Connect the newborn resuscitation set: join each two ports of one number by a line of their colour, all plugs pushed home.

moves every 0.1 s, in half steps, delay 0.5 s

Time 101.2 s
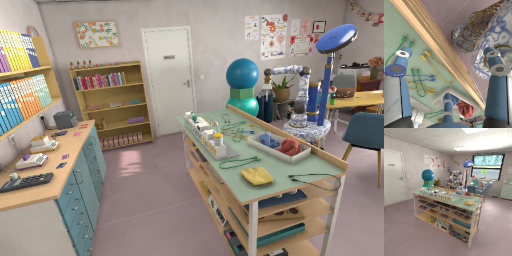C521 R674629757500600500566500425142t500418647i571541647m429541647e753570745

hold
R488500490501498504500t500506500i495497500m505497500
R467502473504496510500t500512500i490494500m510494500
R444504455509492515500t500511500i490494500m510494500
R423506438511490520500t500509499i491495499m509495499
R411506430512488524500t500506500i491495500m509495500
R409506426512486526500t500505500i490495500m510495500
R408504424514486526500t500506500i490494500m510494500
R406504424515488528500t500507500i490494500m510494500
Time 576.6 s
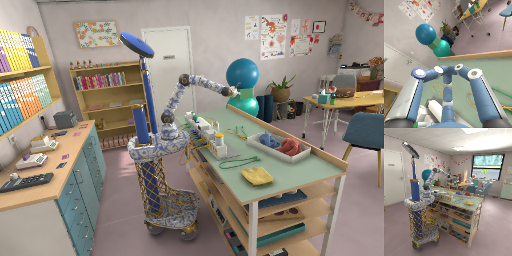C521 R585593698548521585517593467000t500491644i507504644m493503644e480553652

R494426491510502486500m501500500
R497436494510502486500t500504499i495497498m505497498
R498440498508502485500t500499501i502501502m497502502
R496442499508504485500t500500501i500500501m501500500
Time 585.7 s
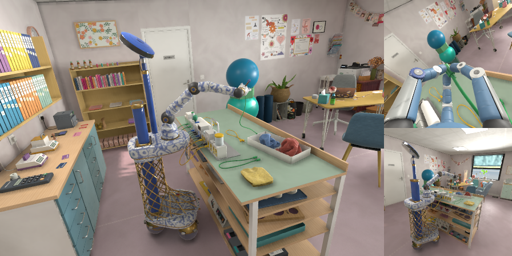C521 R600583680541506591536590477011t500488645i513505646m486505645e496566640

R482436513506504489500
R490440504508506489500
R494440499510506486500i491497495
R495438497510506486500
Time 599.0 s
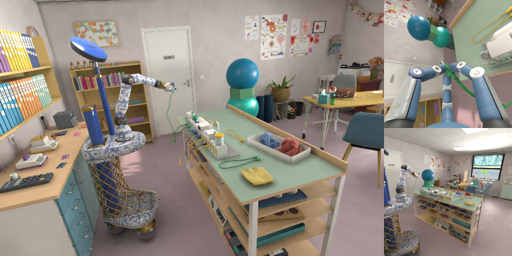C521 R444598784559544567464589473011t500487645i513505646m486505645e364548677

R512610498480520503500
R514612498480520501500e538556559
R514612498482520499500e536562559
R512610496483518497500
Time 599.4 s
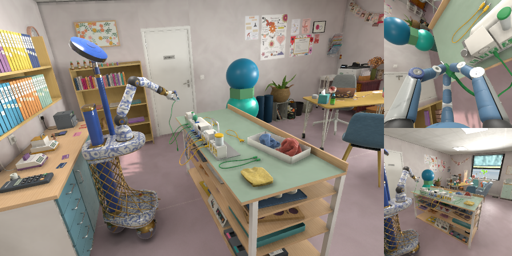C521 R448623783563559551453581465011t500487645i513505646m486505645e372554686

R508610497483516497500
R508610497485514496500
R510604498489512498500i491499496
R506582499493508497500
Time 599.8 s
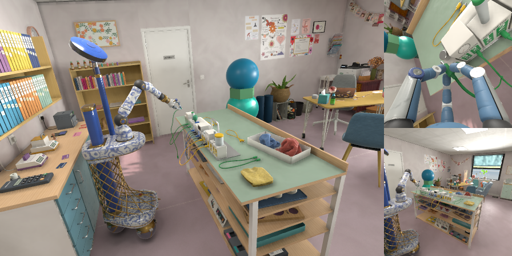C521 R451648782567567532445574461011t500487645i513505645m486505645e380564699

R504556497496504499500
R502528498498502498500
hold
hold
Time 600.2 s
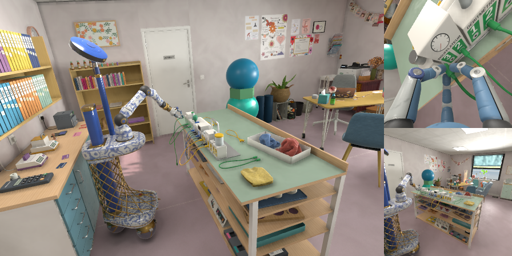C521 R454673781572568515441570459011t500487645i513505645m486505645e386580713

Rm510498495
Ri492498496
hold
hold
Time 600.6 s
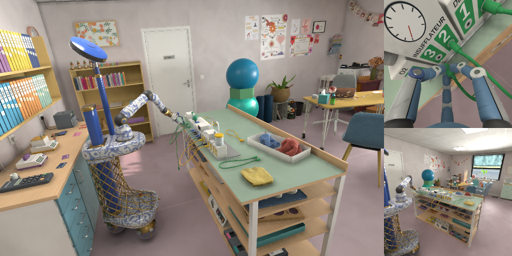C521 R455686780573568509441569459011t500487645i513505645m486504645e387590719

hold
hold
hold
hold
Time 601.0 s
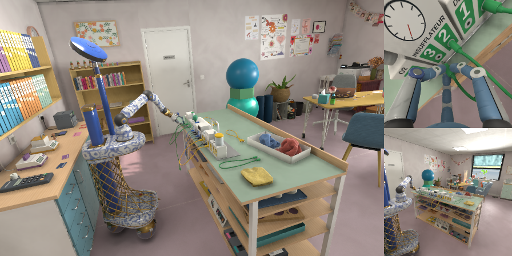C521 R455686780573568509441570459011t500487645i513505645m486504645e387590719

hold
hold
hold
hold
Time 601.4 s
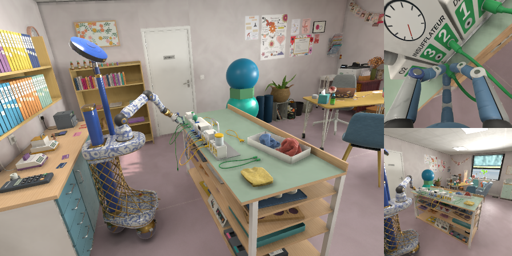C521 R455686780573568509441570459011t500487645i513505645m486504645e387590719

hold
hold
R508498501499500506500t499502500i490497496m512498495
R514496502498500511500t499505498i487495493m514496492
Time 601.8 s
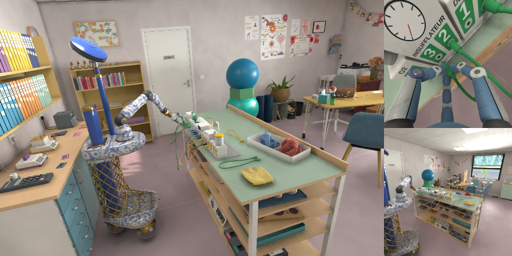C521 R455686780573568509441570459011t500487645i513505645m486504645e387590719

R516496501t499505498i486494493m515496492
R514498502t499504498i486494492m515495492
R511498502t499503498
R511498504500500498500t499503498
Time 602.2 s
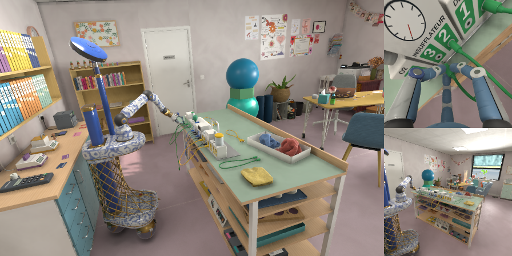C521 R455686780573568509441570459011t500487645i513505645m486504645e387590719

R507498505493498493500t499503498
R507500505486496486500t499503499i486495493
R507500505483496483500t499503499
R507500503485496484500t499503499
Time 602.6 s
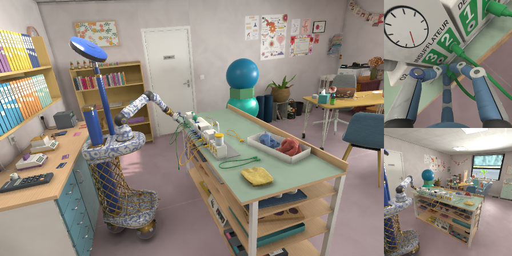C521 R458686781570571508438566459010t500489644i513504645m487505645e389591718

R509500503490498489500t499502499
Rt499502499
Rt499502499
Rt499502499
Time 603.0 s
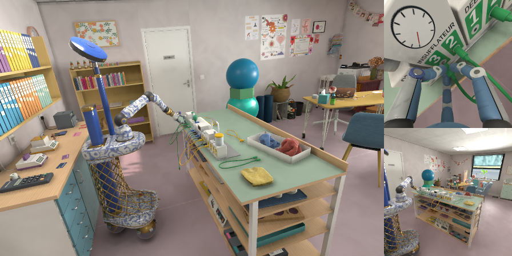C521 R460686782573568506441567454010t500489644i512505645m487505645e388593720

Rt499502499m516496492
Rt499502499
Rt499502499
Rt499502499
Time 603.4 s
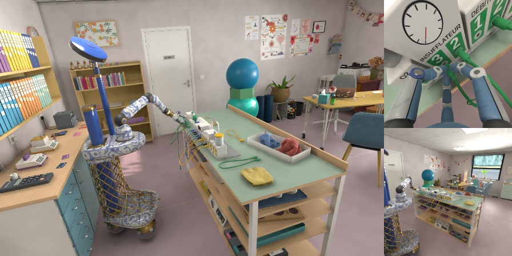C521 R461686782578563502447567448009t500490644i512505645m486504645e386596723

Rt499502499
Rt499502499
Rt499502500
Rt499501500i489495495m513496494
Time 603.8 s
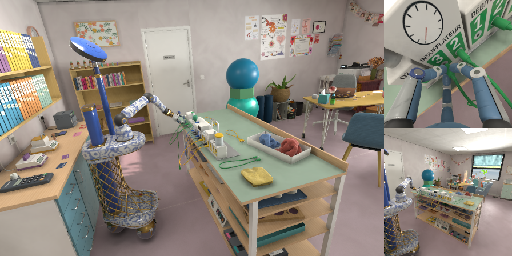C521 R461686782578562502447567448009t500490644i512505645m487505645e386596723

R502500500502500498500i496498498m505499498
R500500498501500496500t500500499i501500500m499500500
R500500498503498491500t500498500m499500500
R500500500504498489500t500497500i501501500m499501500
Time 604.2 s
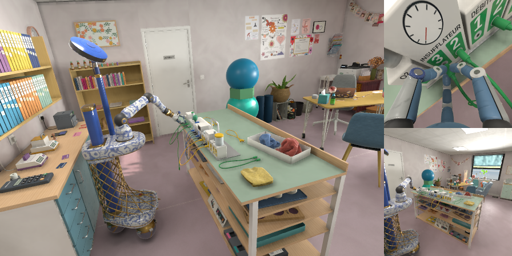C521 R461686782578562502447567448009t500490644i512505645m487505645e386596723

R500502498504500487500t500497500i502501499m499501499
R497504496504500485500t500496500i503502500m498502500
R495506497504500485500m498502500
R493508497506498487500t500497503i500502502m499504502
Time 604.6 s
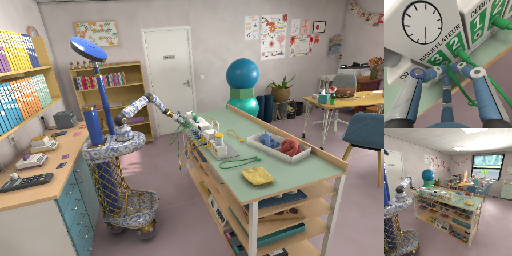C521 R461686782579561502448568449011t500489644i514506646m485505646e386596723

R495508497506498487500t500500502i497501501
R498504498504500487500t500501502i496500501
Rt500504500i496498500m500501500
Rt500505500i496497500
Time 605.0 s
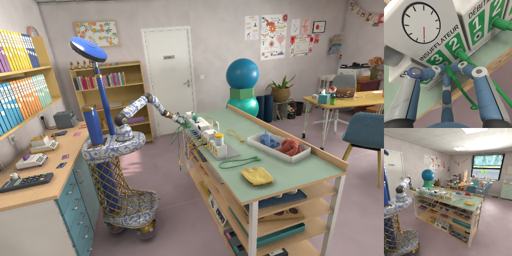C521 R461686782584553504455574450016t500486644i515507645m483506645e384597726

Rt500503499i496497498m505497498
Rt500509495i487492492m514492493
R502498500499500506500t500514492i481489487m520489489
R504496501496500511500t500516491i480488486m519490489
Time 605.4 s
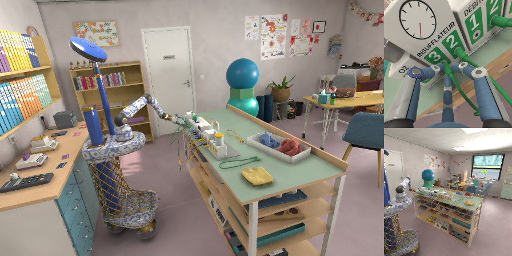C521 R460688781589545506463580453019t500484646i514508647m482510647e382599728

R502496500497500509500t500517490i478487484m521489487
R502498500499500504500
hold
hold
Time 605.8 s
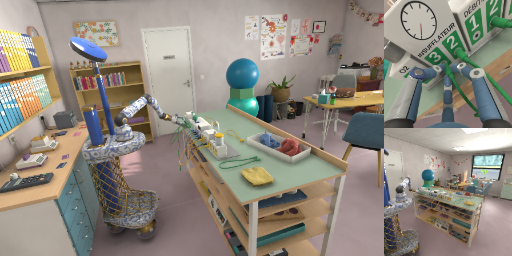C521 R460688781590544506464581453015t500486647i512507647m485509646e381599728

hold
hold
hold
hold
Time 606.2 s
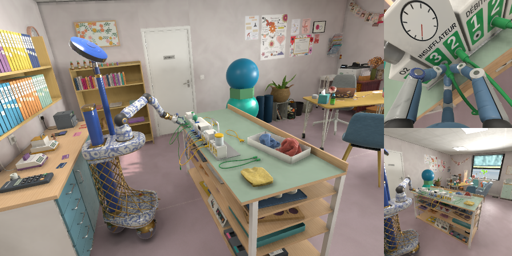C521 R460687781587549506460578452011t500488645i511507646m486507645e382598727

hold
hold
hold
hold
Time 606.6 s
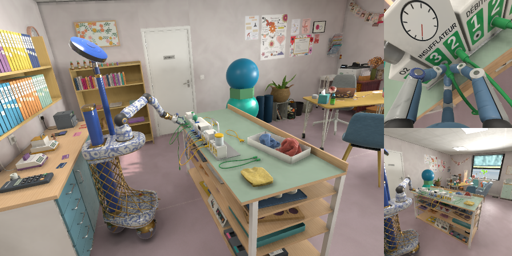C521 R460687781587549505459577451011t500488645i511507645m486507645e382598727

hold
hold
R504500501479498497500e503516506
R507500505459496495500
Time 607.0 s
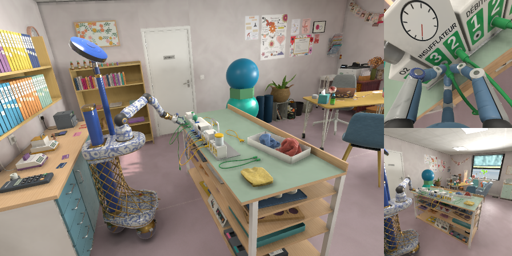C521 R460687781587549505459578451011t500488645i511507645m486507645e382598727

R511500504458496493500t500517490i476485482m524487484
R513500504473498494500t500519488i473483478m527486480
R512498502507500505500t500521486i471481475m530484477
R514496498539500516500t500521487
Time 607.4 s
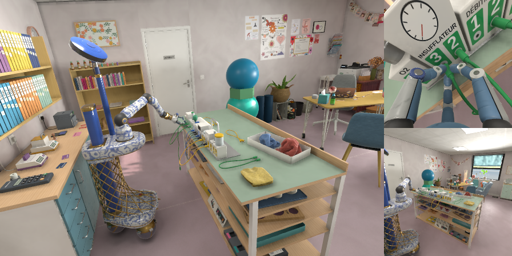C521 R460687781587549505460577450011t500488645i511507645m486507645e382598727

R513494496554502521500
R513496496557504523500t500520488
R516498497550504522500e531466456
R514498498535502515500e527480465
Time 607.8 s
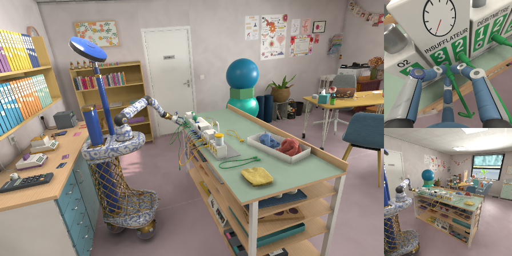C521 R461687782589546496464564432010t500489644i511507645m486508645e381604730

R514500502497500496500
R513504506462498480500
R510506509447498472500
R507506505447498472500
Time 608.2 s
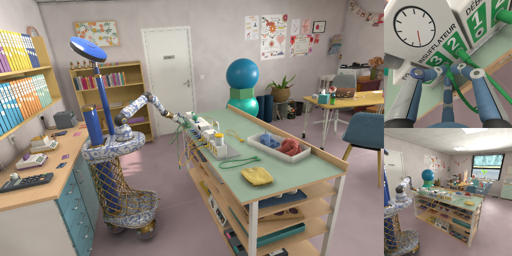C521 R461686782582556512453577457010t500490644i511507645m487508645e385594723

R509506505456498479500
R509506505471500486500m530485477
R510502500504502501500
R512500498531500513500
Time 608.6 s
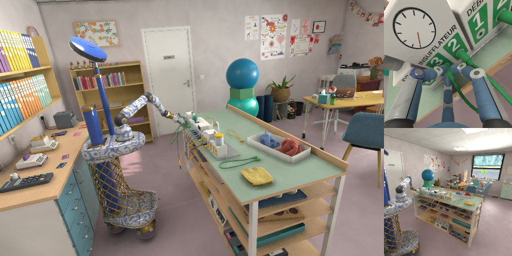C521 R462687782584554510456577454010t500490644i511507645m487508645e386595723

R512498498533500515500
R512500500522502513500
R510500500511500506500
hold
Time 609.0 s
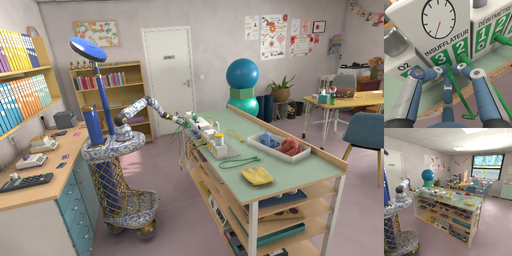C521 R462687782590544498465567434010t500490644i511507645m487508644e381604730

hold
hold
hold
hold
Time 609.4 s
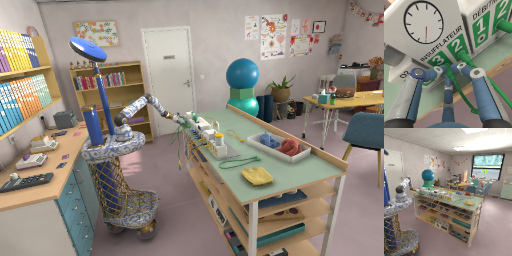C521 R462687782585552506458575449010t500490644i512506645m488509644e383598726

Rt501519489i470483476
hold
hold
hold
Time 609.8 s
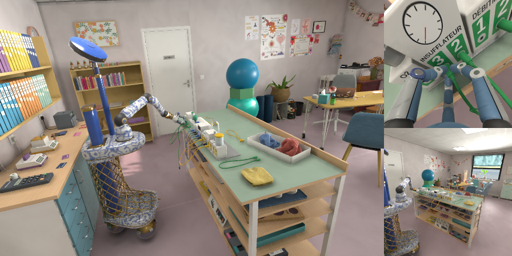C521 R462687782585552507458576449010t500490644i512506645m488509644e384597726

hold
hold
hold
hold
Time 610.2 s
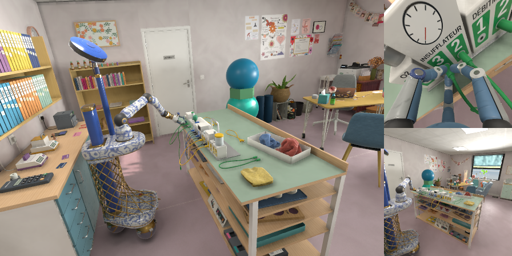C521 R462687782585552507458576449010t500490644i512506645m488509644e384597726

Rt501519489i469484476m529483477
hold
Rt501518489
hold
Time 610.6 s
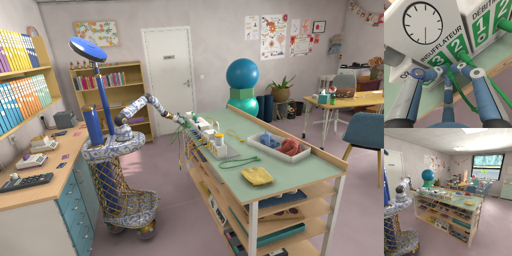C521 R462687782585552507458576449010t500490644i512506645m488509644e384597726

Rt501512493i478489486m521488486
R504502499t500503499i494497498m505497498
R499502496t500499500i501500500m499500500
Rt500499500i501500500m499500500
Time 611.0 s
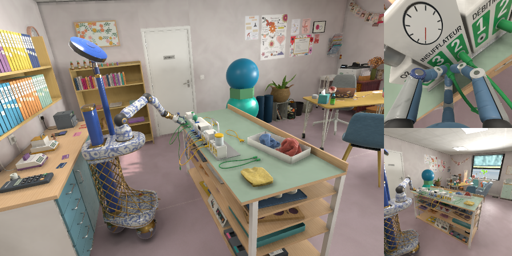C521 R462687782585552507458576449010t500490644i511507645m487509645e384597726

R500502498t500499499i501501499m499501499
R496500499t500499499i501502499
R491496497t500494500i505504500m496503500
R481490497t500492501i505504501m495503501
R471482497t500492501i505503501m494503501e493478493
R459474495t500490501i508504501m491504501
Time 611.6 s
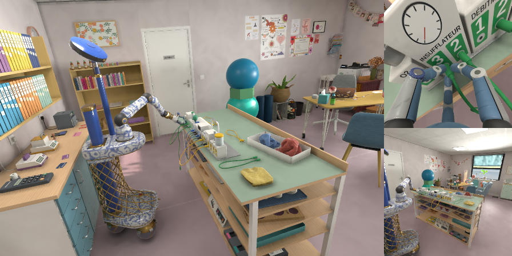C521 R462687782585552507459576449014t500487645i513507646m485509645e383597726

R449470496506504501500t500491501i508504501
R437472500519512505500m496502501
R430478507534522511500
R430488518549530512500
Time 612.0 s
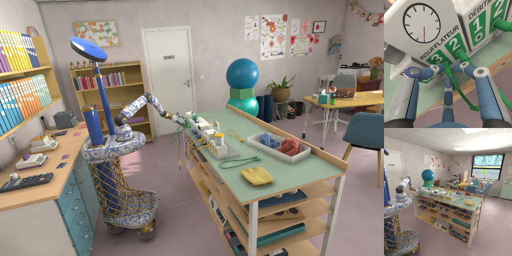C521 R460686781585552507458576449024t500481645i517510645m482512645e382595726

R434498527557534513500
R438512529557536515500
R443524524557536515500
R456540517557536515500
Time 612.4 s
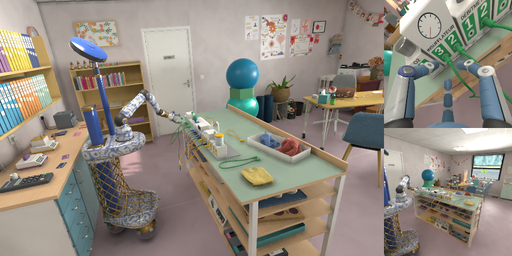C521 R449680781585552508456578456043t500471646i525514647m474515646e378587724

R467556511557538515500e511532514
R479564508555540515500
R487568504555540515500
R492570501556540517500
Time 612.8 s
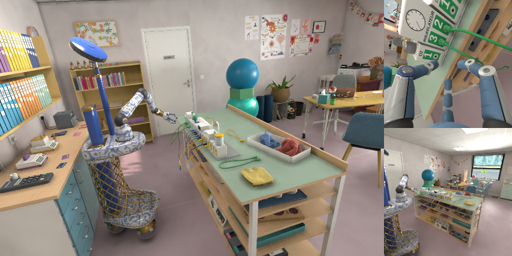C521 R435679785582556509444583495044t500470647i526515647m474515647e374585725

R496570501556540517500
R500570498553542516500
R498572498552542518500
R500570498552542518500
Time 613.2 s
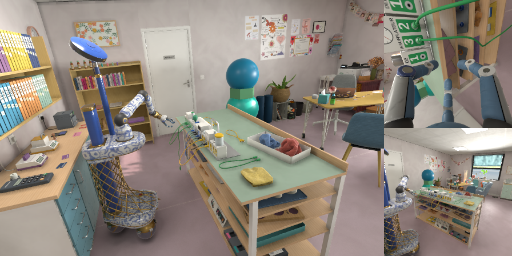C521 R426691789578562510443564551044t500470647i526515647m474515647e375592729

R502570498552544518500
R501572496552544518500e526556496
R501570496552544518500
R501570494552546518500
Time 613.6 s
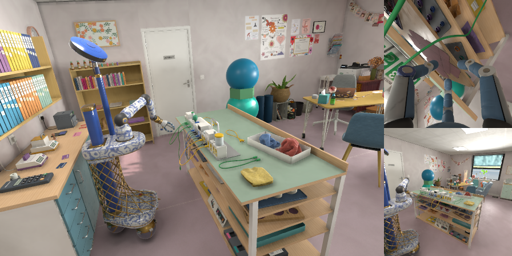C521 R425704789574566511457534584044t500470647i526515647m474515647e378602731

R503570491550546518500
R504570489548546518500
R505566483546548519500
R508560474546548521500
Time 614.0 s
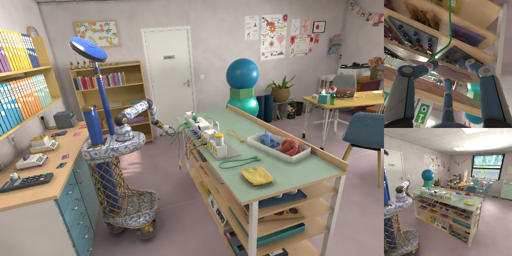C521 R424723789569571513492490599044t500470647i526515647m474515647e382614732

R512550464546548521500
R516530449544550519500e551516453
R519512442541548517500e556502446
R516504451533538515500
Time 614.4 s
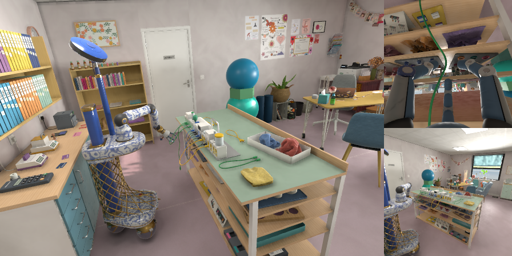C521 R425736787565574515526459588044t500470647i526515647m474515647e387626730

R513500465522524511500
R505500483511512506500
hold
hold
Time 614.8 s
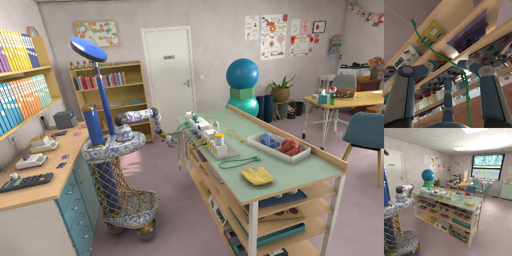C521 R427749780560578517564440548044t500470647i526515647m474515647e395633723

hold
R500506500e498506502
R500516500e498516502
R500526500e500526500
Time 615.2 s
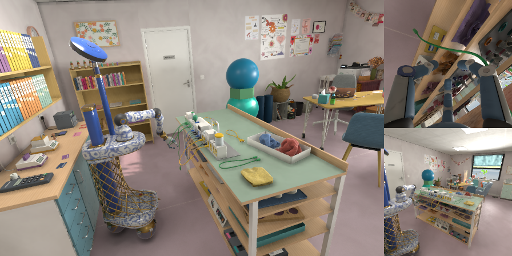C521 R430749772557580519577440522044t500470647i526515647m474515647e402632715

R500534500e500534500
R500542500e500542500
R500550500e498548502
R500554500e498554500
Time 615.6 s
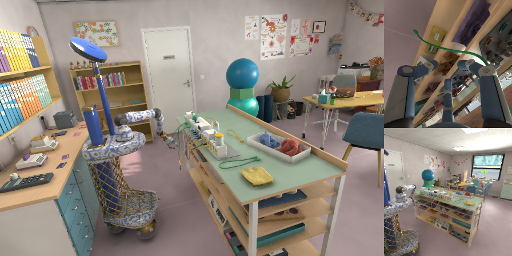C521 R430750772557580519577440522044t500470647i526515647m474515647e402633715

R500544500e500546500
R500536500e500538500
R500532500e500532500
R500532500e500534500
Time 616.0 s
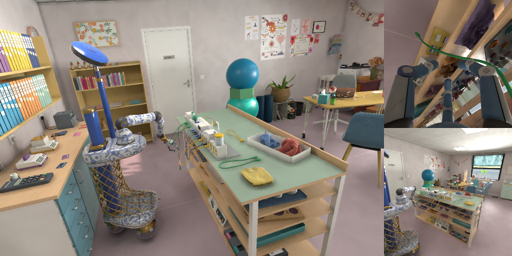C521 R430757772557580519577440522044t500470647i526515647m474515647e402640716

R500530500e502530498
R500532500e500532502
R500542500e500542500
R500542500e500544500
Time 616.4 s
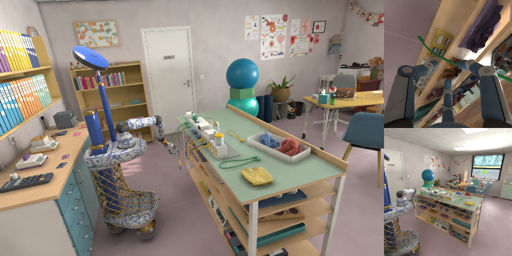C521 R430768772557580519577440522044t500470647i526515647m474515647e401651716

R500538500e500538500
R500538500e500538500
R500540500e500542500
R500538500e500538500
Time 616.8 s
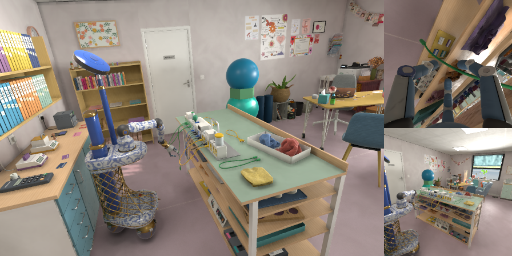C521 R430776772557580519577440522044t500470647i526515647m474515647e401658716

R500538500e500538500
R500538500e500538500
R500536498e502536498
R500536498e502536498
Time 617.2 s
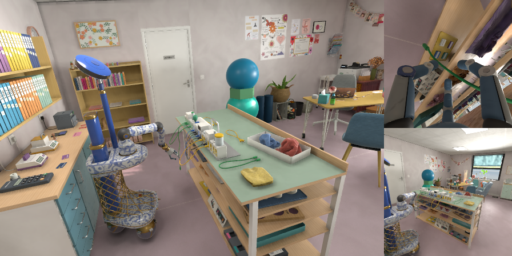C521 R430785772557580519577440522044t500470647i526515647m474515647e401667716

R500536500e500538500
R500534500e500534500
R500536500e500536500
R500534500e500534500
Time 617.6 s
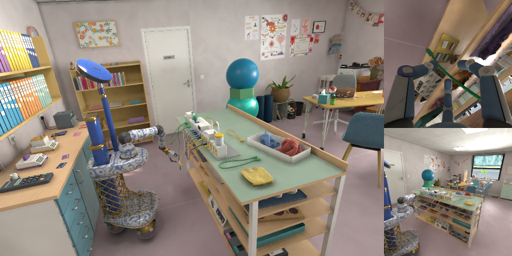C521 R430794772557580519577440522044t500470647i526515647m474515647e401676716

R500526500e502528500
R500514500e500516502
Re502510500
R500500500
